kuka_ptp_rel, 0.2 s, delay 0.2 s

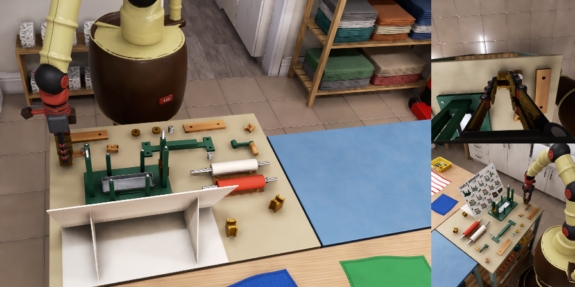R joints 56 23 33 91 0 33 -122, 340 -466 48, -1 0 -100, -91 41 1, 25. Torso joints 288. Base. Camera 1307 -782 1017, -53 51 -68, 62 78 11

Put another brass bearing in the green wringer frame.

PTP_REL {A1 -1.15, A2 -2.02, A3 -2.05, A4 -0.35, A5 0.15, A6 4.52, A7 13.22}
GRIP(16.2)
